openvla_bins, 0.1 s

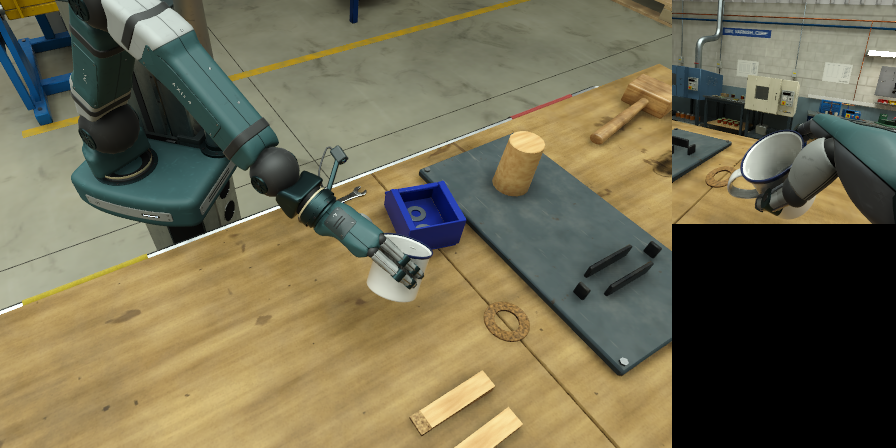R 98 58 724, 68 51 52, 36 38 -85, 75, tips 15 2 125, 21 91 126, 4 93 125. Camera 734, 1 -66 -75

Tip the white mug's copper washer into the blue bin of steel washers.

134 119 134 119 119 124 161 128 128 128 128 128 128 128 128 128
